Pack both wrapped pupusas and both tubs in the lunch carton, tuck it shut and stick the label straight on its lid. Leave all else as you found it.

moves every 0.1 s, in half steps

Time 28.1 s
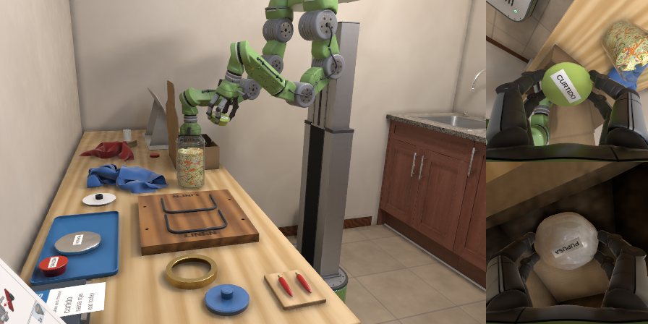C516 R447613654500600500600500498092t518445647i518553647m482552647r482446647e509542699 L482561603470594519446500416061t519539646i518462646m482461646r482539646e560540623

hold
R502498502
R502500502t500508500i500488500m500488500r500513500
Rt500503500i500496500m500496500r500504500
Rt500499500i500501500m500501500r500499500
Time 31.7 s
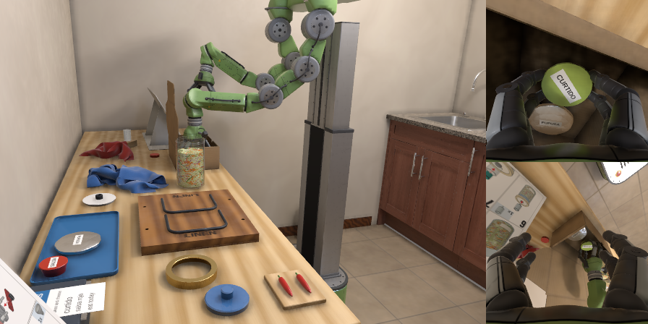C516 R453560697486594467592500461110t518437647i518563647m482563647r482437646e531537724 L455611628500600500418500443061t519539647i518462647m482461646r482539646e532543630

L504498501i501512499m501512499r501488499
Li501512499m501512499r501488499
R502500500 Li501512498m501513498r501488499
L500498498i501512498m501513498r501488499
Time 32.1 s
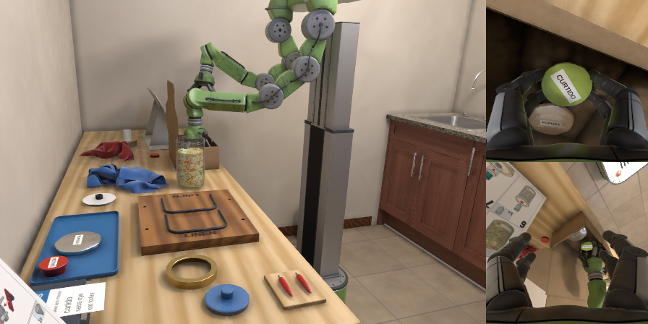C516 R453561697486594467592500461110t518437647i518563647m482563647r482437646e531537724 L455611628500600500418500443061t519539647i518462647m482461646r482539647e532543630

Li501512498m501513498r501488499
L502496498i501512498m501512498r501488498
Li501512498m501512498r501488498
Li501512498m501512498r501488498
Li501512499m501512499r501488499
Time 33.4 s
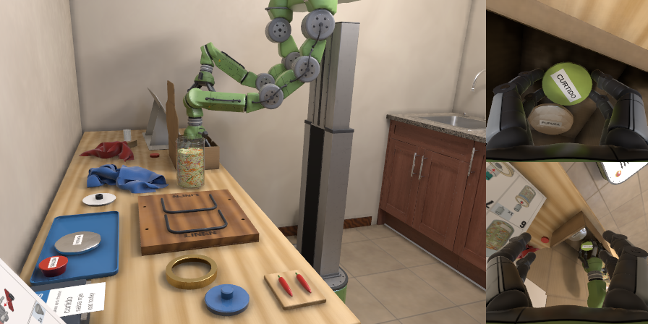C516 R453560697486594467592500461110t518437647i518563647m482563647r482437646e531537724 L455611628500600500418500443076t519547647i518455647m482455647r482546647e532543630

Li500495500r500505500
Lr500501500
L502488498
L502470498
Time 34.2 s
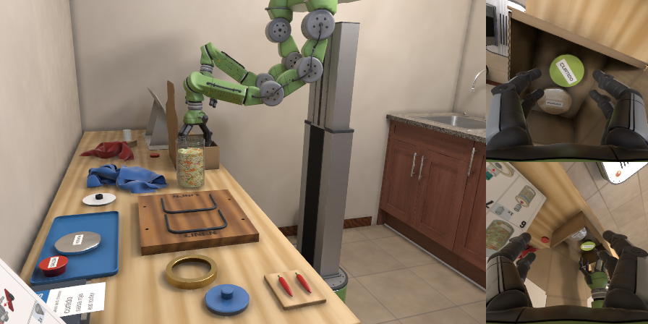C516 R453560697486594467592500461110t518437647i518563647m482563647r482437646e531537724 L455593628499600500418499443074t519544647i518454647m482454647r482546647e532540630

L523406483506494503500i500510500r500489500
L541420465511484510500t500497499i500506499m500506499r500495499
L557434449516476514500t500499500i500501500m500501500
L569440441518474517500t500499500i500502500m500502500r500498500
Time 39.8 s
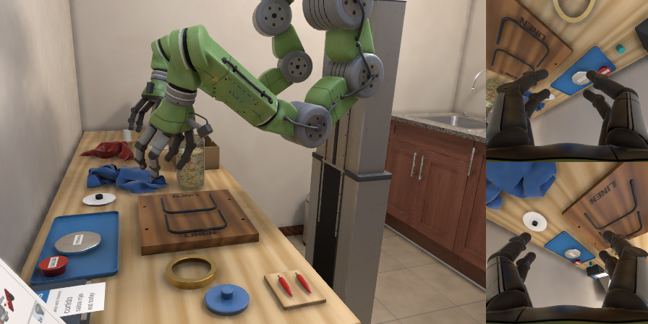C516 R430561531486594468592500460110t518437647i518563647m482563647r482437646e510537560 L458560438471594519445500416057t519537646i518463646m482464646r482536646e538540458

B552530501
B548527500
B543524500
B537521500
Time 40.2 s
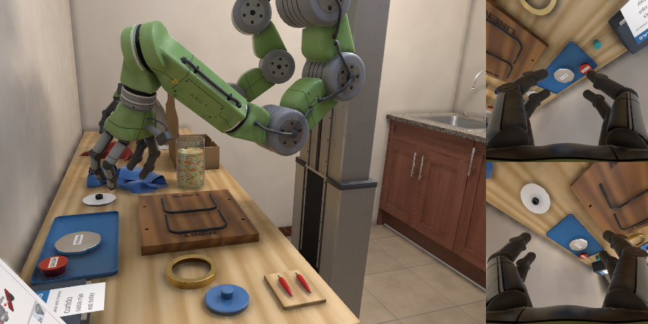C516 R415560515486594468592500460110t518437647i518563647m482563647r482437646e494537543 L443560421471594519445500416057t519537646i518463646m482464646r482536646e522540442

B529517500
B522513500
B515508500
hold
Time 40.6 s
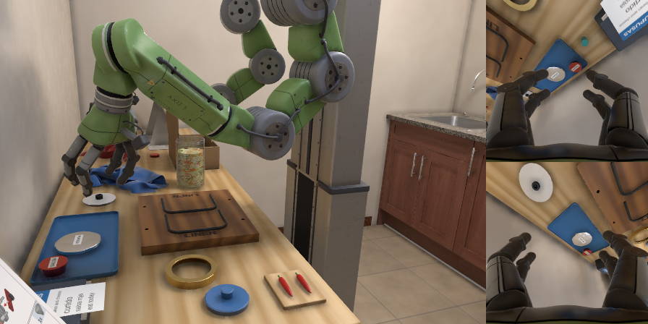C516 R408560508486594468592500460110t518437647i518563647m482563647r482437646e487537534 L436560414471594520445500416057t519537646i518463646m482464646r482536646e514540433

hold
hold
hold
hold
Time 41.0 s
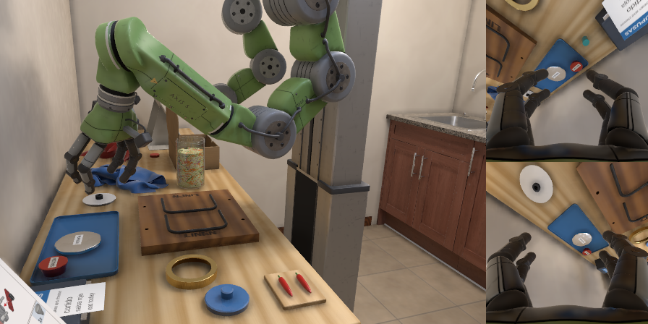C516 R409560509486593467592500460110t518437647i518563647m482563647r482437646e486537534 L437560415470594519445500416057t519537646i518463646m482464646r482536646e514540433

hold
hold
hold
hold
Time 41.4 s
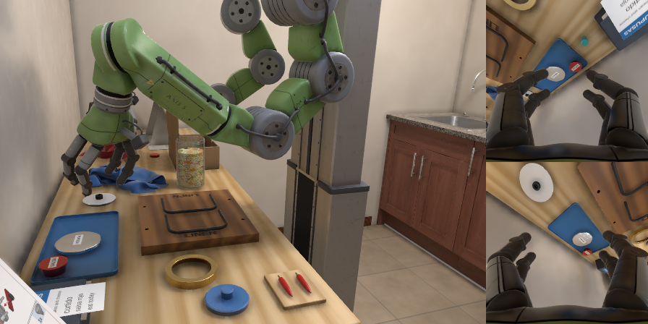C516 R408561508486594468592500460110t518437647i518563647m482563647r482437646e486537534 L436560414471594519445500416057t519537646i518463646m482464646r482536646e514540433

hold
hold
R499522464506502497500
R496548427513504494500
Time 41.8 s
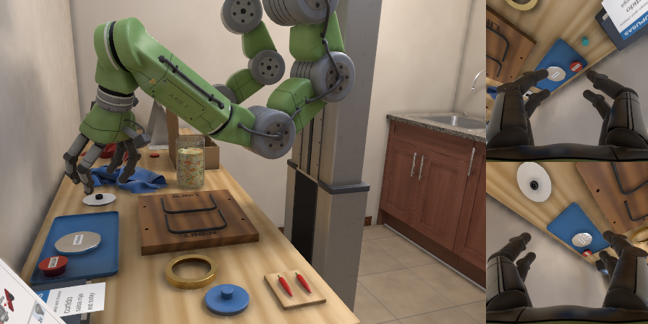C516 R408564504487595471591500459110t518437647i518563647m482563647r482437646e485537533 L436560415471594519445500416057t519537646i518463646m482464646r482536646e514540433

R495562406515504494500
R495562406515504494500
R497562409513504494500
R498562411513504494500
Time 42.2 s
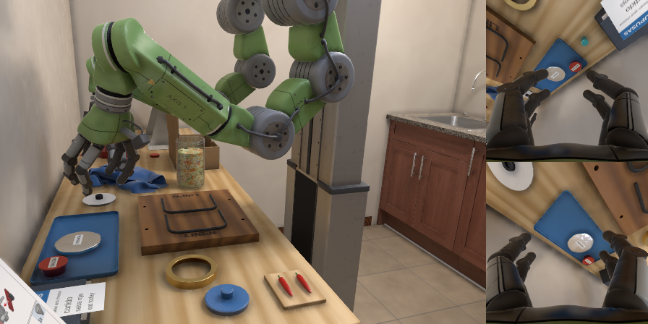C516 R407577485492598481590499456110t518437647i518563647m482563647r482437646e480540527 L436560415471594519445500416057t519537646i518463646m482464646r482536646e514540433

R498562411515504494500
R499560409515504494500
R497560409513504494500
R497562409513504496500
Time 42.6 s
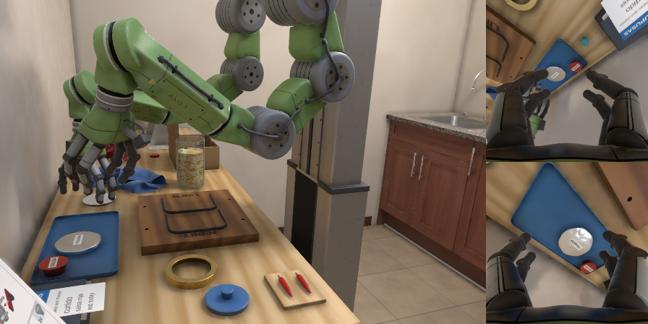C516 R406590467497600493589499454110t518437647i518563647m482563647r482437646e472540516 L436560415471594519445500416057t519537646i518463646m482464646r482536646e514540433

R497562409513504496500
R498558415513504496500
R499534447
R503510480502500500500
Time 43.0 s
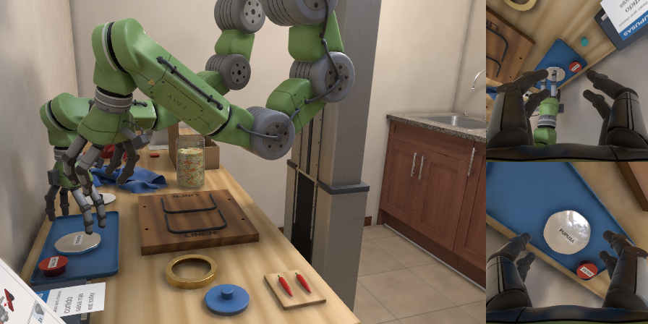C516 R405600452500600501588500452110t518437647i518563647m482563647r482437646e464536503 L436560414471594519445500416057t519537646i518463646m482464646r482536646e514540433

R504500501
hold
hold
hold
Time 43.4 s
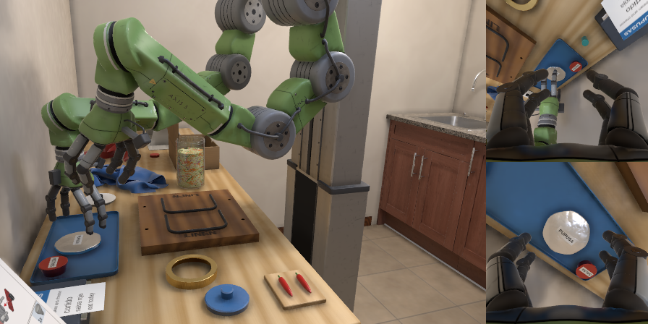C516 R405600453500600500588500452110t518437647i518563647m482563647r482437646e464536503 L436560415471594519445500416057t519537646i518463646m482464646r482536646e514540433

R498498500
R498498500
hold
hold
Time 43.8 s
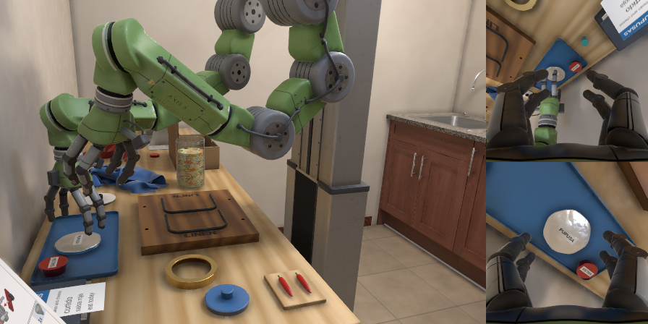C516 R405600452500600500588500452110t518437647i518563647m482563647r482437646e463535503 L436560414471594519445500416057t519537646i518463646m482464646r482536646e514540433

hold
R502518502
R500538502
R500546502
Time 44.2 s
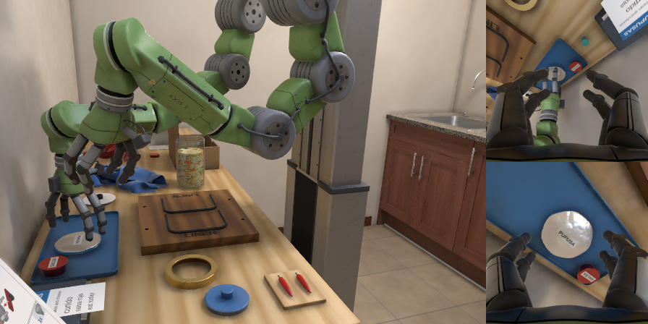C516 R405605453500600501588500452110t518437647i518563647m482563647r482437646e463536503 L436560415471594519445500416057t519537646i518463646m482464646r482536646e514540433

R500542502
R502536502
R502528502
R502522502
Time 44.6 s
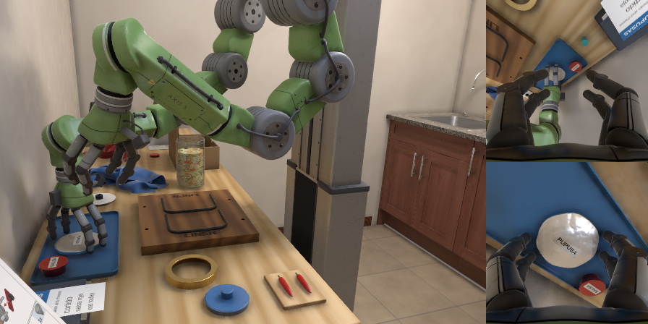C516 R405612452500600501588500452110t518437647i518563647m482563647r482437646e462537502 L436560415471594519445500416057t519537646i518463646m482464646r482536646e514540433

R502516502
R502508502
hold
hold
Rt500505500i500497500m500497500r500503500
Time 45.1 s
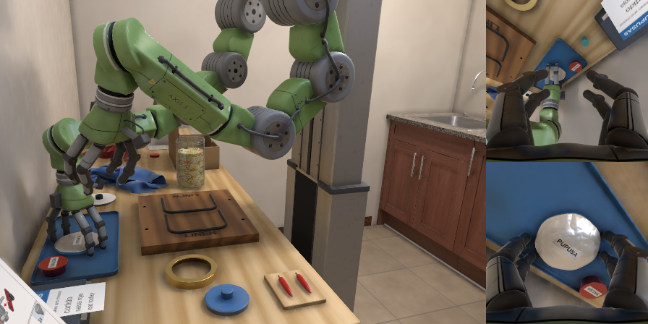C516 R404614452500600500588500453110t518438647i518564646m482564646r482437646e462537502 L436560415471594519445500416057t519537646i518463646m482464646r482536646e514540433

Rt500507500i500494500m500494500r500506500
hold
Rt500503500i500494501m500494501r500506501
Ri500493501m500493501r500506501
Rr500506500
Rt500502500
Rt500503500i500494500m500494500r500506500
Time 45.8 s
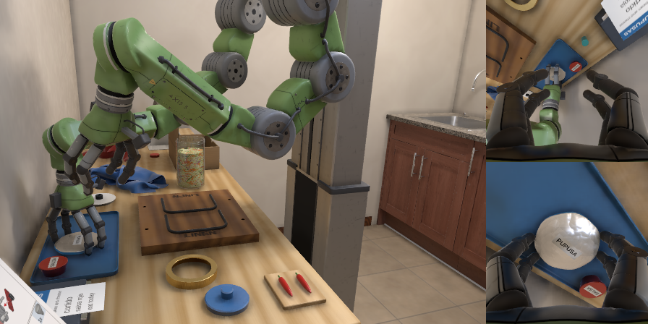C516 R405613452500600500588500452098t518444647i518557646m482557646r482445646e462537502 L436560415471594519445500416057t519537646i518463646m482464646r482536646e514540433

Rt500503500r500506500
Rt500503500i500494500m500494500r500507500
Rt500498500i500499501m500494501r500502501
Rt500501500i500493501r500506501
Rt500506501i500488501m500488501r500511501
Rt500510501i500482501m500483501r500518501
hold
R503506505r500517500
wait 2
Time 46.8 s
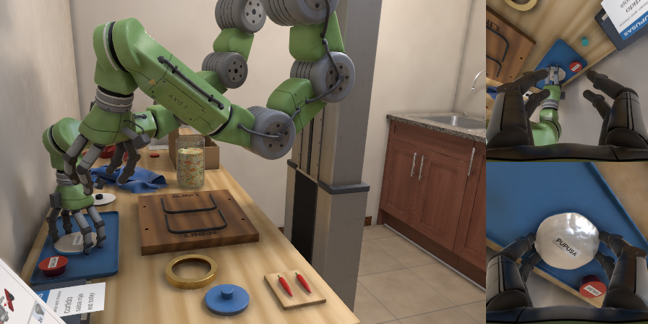C516 R404613452500600500588500452093t518446647i518555646m482553646r482447646e462537502 L436560415471594519445500416057t519537646i518463646m482464646r482536646e514540433

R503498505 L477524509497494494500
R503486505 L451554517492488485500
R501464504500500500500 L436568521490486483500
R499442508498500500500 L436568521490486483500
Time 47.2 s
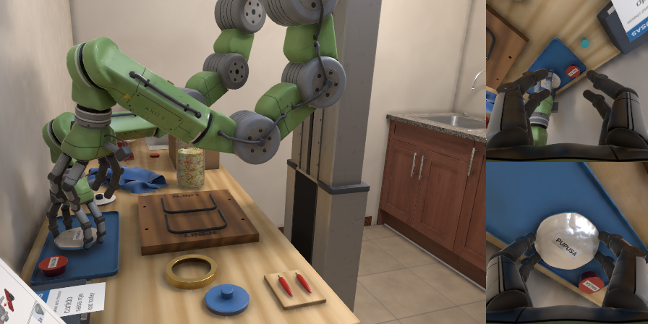C516 R405609453500600500588500452089t518447647i518552647m482551647r482450647e463537503 L426571417479597513452501412058t519537646i518463646m482464646r482536646e507542433

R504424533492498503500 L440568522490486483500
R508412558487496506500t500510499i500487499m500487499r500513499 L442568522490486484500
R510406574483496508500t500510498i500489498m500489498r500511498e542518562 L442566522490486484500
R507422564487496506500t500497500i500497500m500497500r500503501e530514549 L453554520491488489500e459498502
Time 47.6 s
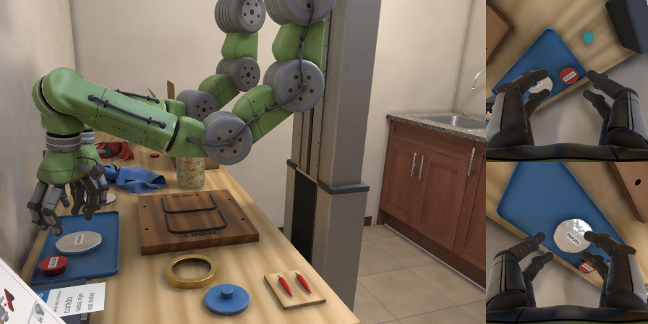C516 R406591464494599490589500454056t518461646i518532646m482532646r482470645e470540513 L414586421491599505461501408058t519537646i518463646m482464646r482536646e494543433

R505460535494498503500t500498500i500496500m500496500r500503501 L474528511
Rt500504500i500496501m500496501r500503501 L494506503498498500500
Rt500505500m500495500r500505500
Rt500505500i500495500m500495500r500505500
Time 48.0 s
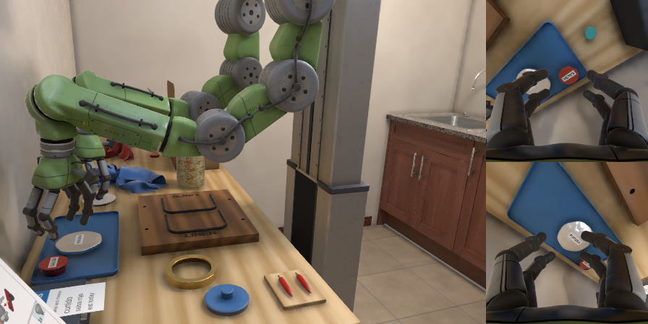C516 R406588466494599488589500455051t518462647i518529647m482528647r482473646e472541516 L412588422492600504462501407058t519537646i518463646m482464646r482536646e491542433

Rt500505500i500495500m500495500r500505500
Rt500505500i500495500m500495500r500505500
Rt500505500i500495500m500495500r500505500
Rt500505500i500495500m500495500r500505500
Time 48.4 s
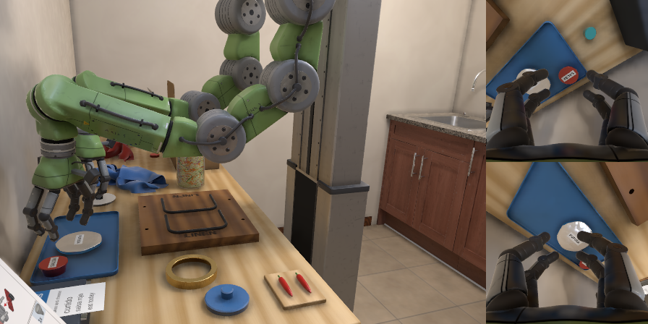C516 R406588466494599488589500455039t518468647i518523647m482522647r482479646e472541516 L412588422492600504462500407058t519537646i518463646m482464646r482536646e491542433

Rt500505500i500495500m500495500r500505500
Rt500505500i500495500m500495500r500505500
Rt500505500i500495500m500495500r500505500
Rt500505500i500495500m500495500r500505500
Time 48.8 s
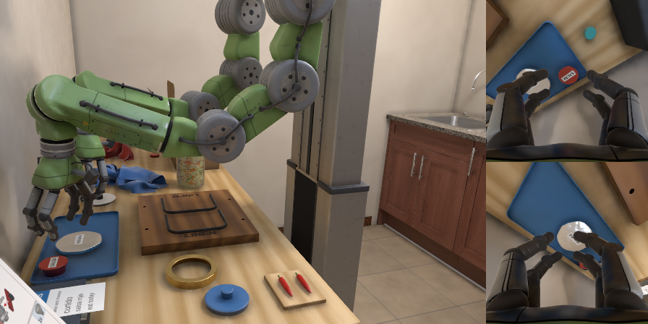C516 R406588466494599488589500455027t518474647i518517647m482516647r482485647e472541516 L412588422492600504462500407058t519537646i518463646m482464646r482536646e491542433

Rt500505500i500495500m500495500r500505500
Rt500505500i500495500m500495500r500505500
Rt500505500i500495500m500495500r500505500
R503494508t500501500i500508500m500508500r500491500 L498502502
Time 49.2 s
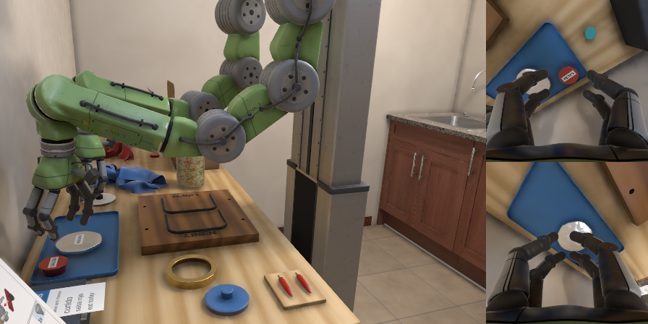C516 R406588466494599488589500455015t518480647i518512647m482511647r482490647e472541516 L412588422492600504462500407058t519537646i518463646m482464646r482536646e491542433

R505476537495498503500t500494500i500515500m500515500r500484500 L485518506499496496500
R507456568489498505500t500487500i500519500m500520500r500479500 L470534510495492491500
R507448584487498504500t500484500i500519500m500520500r500480500 L464542513493492489500
R506448586489496505500t500483500i500519500m500519500r500481500 L468538514495492491500
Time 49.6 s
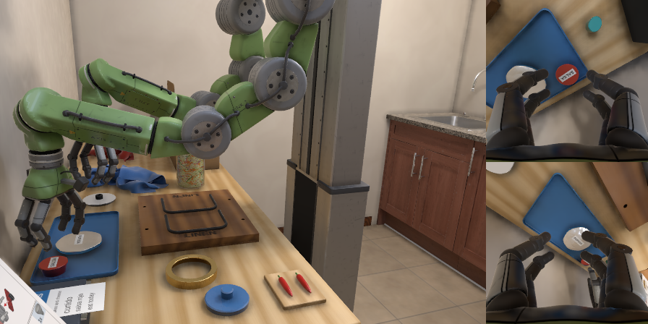C516 R407579479491598481590500456052t518465647i518533647m482533647r482467647e477541523 L406595423499600501467500406058t519537646i518463646m482464646r482536646e484541434

R508448586489496505500t500483500i500518500m500519500r500481500 L481522509
R509448584489498505500t500483500i500518500m500518500r500481500
R509446582489498505500t500483499i500518499m500518499r500482499 L502500498500500500500
R511446582491496505500t500485499i500516499m500516499r500485499 L504498499
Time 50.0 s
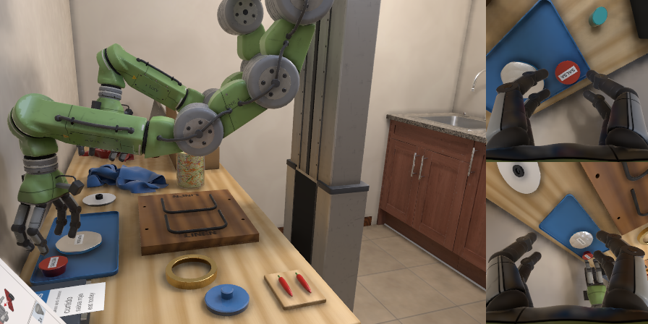C516 R408569496487595473591500458097t518443647i518556647m482556647r482444647e484540530 L405597424500600500468500405058t519537646i518463646m482464646r482536646e481539434

R509448582491496505500t500491500
R506452575491496505500m500505500r500495500
R504472547
R504490517498500500500
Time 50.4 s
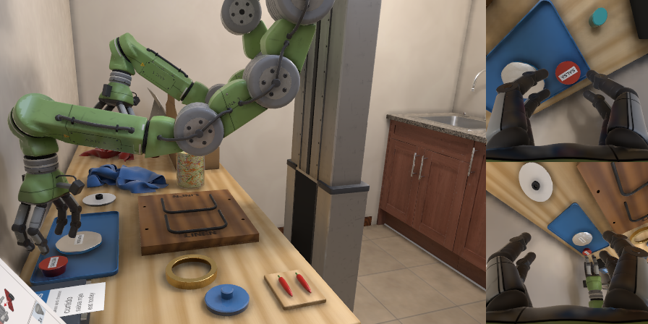C516 R409561508485593468592501460111t518437647i518563646m482564647r482436646e487537534 L405597424500600500468500405058t519537646i518463646m482464646r482536646e481539434

hold
hold
hold
hold
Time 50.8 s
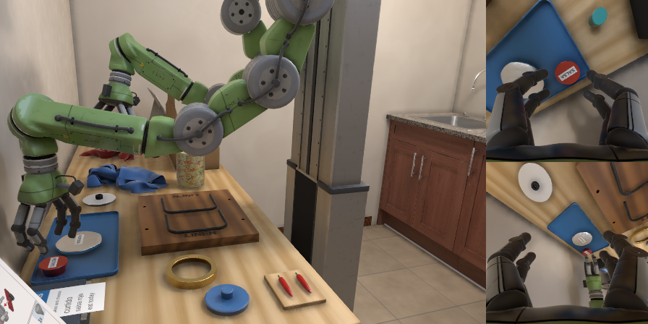C516 R409561508486593468591500460111t518437647i518563646m482564647r482436647e487537534 L405597424500600500468500405058t519537646i518463646m482464646r482536646e481539434

R504498501 L504496501
R504496501 L504494501
R504496501
hold
hold
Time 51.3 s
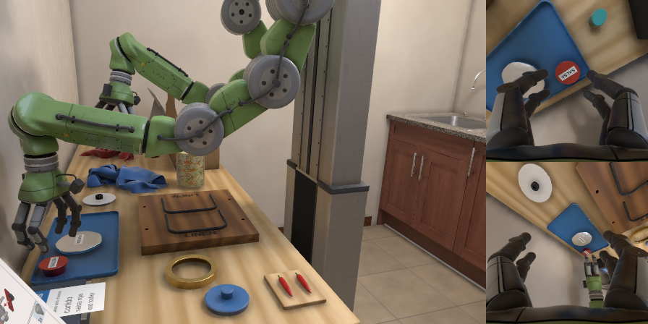C516 R409560508486594468591500460111t518437647i518563646m482564647r482436647e487537534 L405597424500600500468500405058t519537646i518463646m482464646r482536646e481539434

L500526500
L498550500
L500558500
L500550500
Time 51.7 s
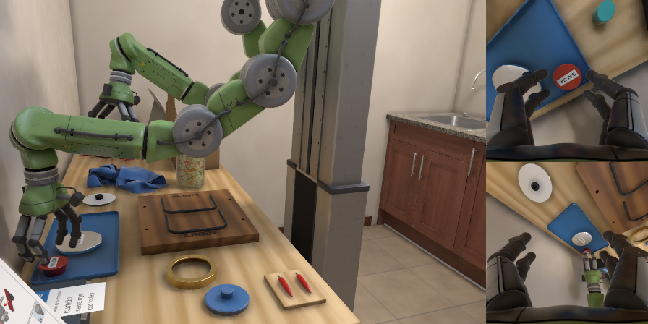C516 R409560508486594468591500460111t518437647i518563646m482564647r482436647e487537534 L404605424501600500468500405058t519537646i518463646m482464646r482536646e480540434

L502538500
L502524498
L502510498
hold
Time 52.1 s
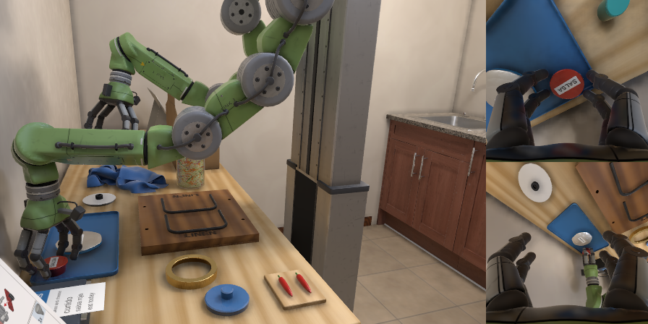C516 R409560508486594468591500460111t518437647i518563646m482564647r482436647e487537534 L404611424500600500468500405058t519537646i518463646m482464646r482536646e480541434

L504500501
Lt500497500i500503500m500503500r500497500
Lt500495500i500505500m500505500r500495500
Lt500495500i500505500
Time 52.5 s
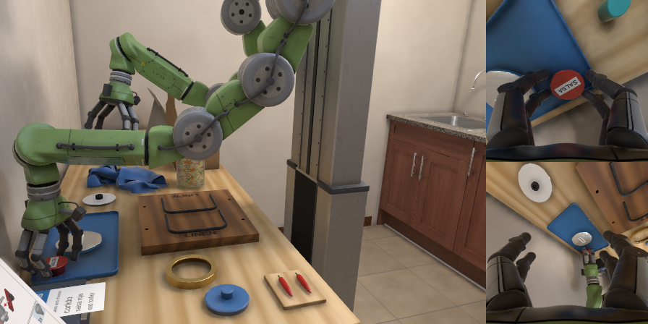C516 R409560508486594468591500460111t518437647i518563646m482564647r482436647e487537534 L404611424500600500468500405053t519534646i518466647m482466646r482534646e480541434

Lt500495500i500505500m500505500r500495500
Lt500495500i500505500m500505500r500495500
Lt500495500i500505500m500505500r500495500
Lt500495500i500505500m500500501r500500501
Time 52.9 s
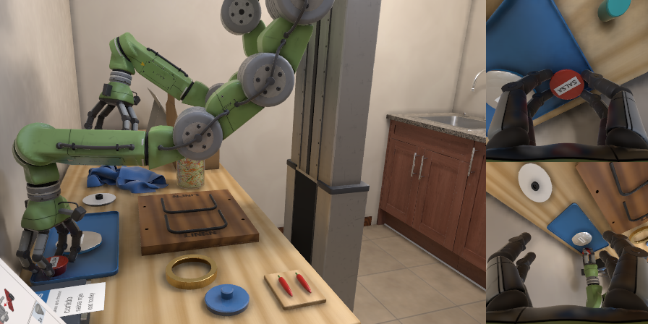C516 R409560508486594468591500460111t518437647i518563646m482564647r482436647e487537534 L404611424500600500468500405042t519529647i518471647m482470647r482530647e480541434

Lt500498499i500503499m500503499r500497499
Lt500495499i500508498m500509498r500491498
Lt500492497i500513496m500515496r500486496
Lt500491498i500513497r500486497
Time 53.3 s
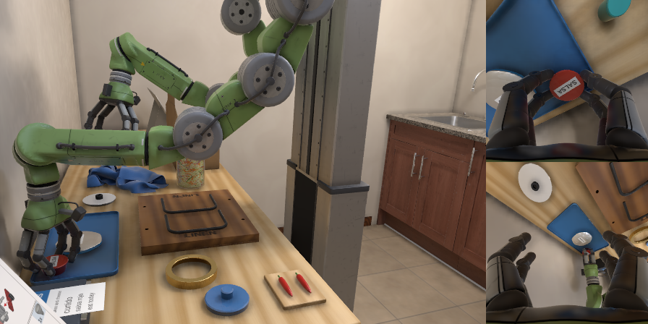C516 R409560508486594468591500460111t518437647i518563646m482564647r482436647e487537534 L404611424500600500468500405034t519525646i518475646m482474646r482526646e480541434

Lt500492498i500511497m500512497r500488497
Li500509498
Lm500512497
hold
R503502494 L502496500
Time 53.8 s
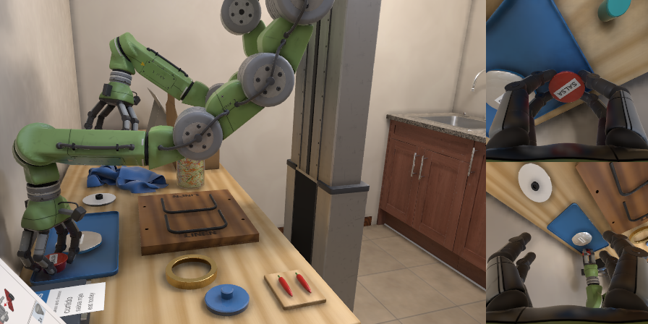C516 R409560508486594468591500460111t518437647i518563646m482564647r482436647e487537534 L404611424500600500468500405031t519523645i518477645m482475646r482525646e480541434

R501524464506500497500 L502490500
R497546431513500496500 L502480500
R496560413515500494500 L502466498
R495560408515500494500 L504450499500500502500
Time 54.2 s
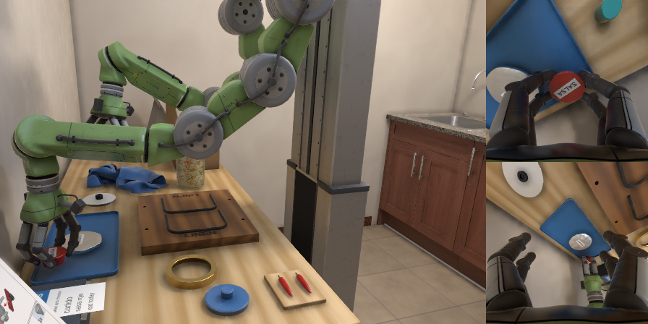C516 R408571494490597476592500460111t518437647i518563646m482564647r482436647e484539531 L404606424500600500468500405031t519523645i518477645m482475646r482525646e481541434

R497562409515500494500 L519430495503506506500
R498560411515500496500 L534414491506512513500
R498560411515500496500 L548406487510514517500
R499560409513500496500 L555406485510516517500
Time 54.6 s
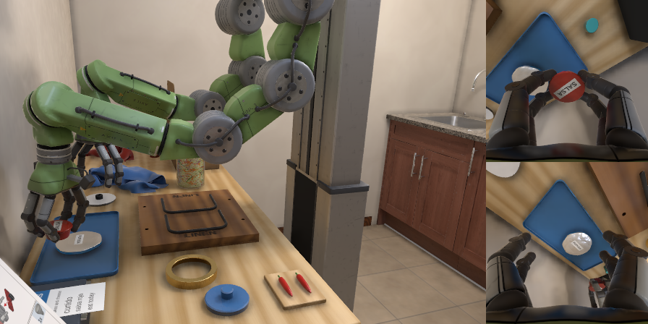C516 R407584476494599487592500460111t518437647i518563646m482564647r482436647e477541523 L411588422489599505461500408031t519523645i518477645m482475646r482525646e490543433

R499560409513500496500 L557410482510516517500
R496560411513500494500 L561416480510516517500
R494560412515500494500 L569422479510514517500
R495556417513500496500 L578426476510514516500
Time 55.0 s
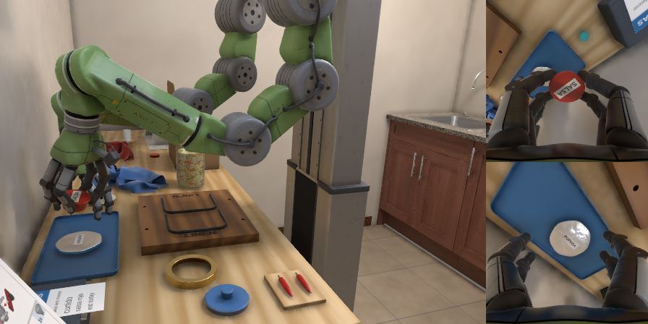C516 R406597458500600498592499460111t518437647i518563646m482564647r482436647e467538509 L424571418476596513451500413031t519523645i518477645m482475646r482525646e503543432

R499534447506500499500 L584432475508514513500
R501512480 L582438477508514513500
L556460488
L522484499502504502500
